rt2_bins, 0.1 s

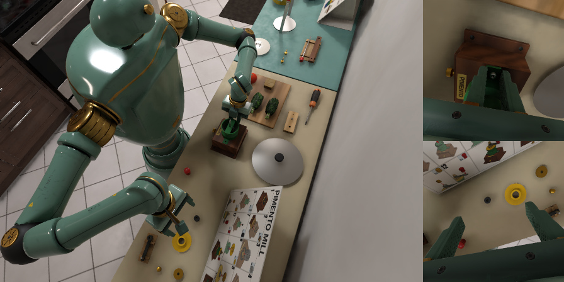R 391 -350 238, 24 -3 -97, -14 -99 0, 90. L 382 98 86, 0 -16 -99, 100 0 0, 20. Base. Camera 544 -380 940, -23 37 -90, 91 42 -5

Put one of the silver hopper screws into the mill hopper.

0 128 128 128 128 128 128 47 128 130 140 128 128 128 208 128 128 128
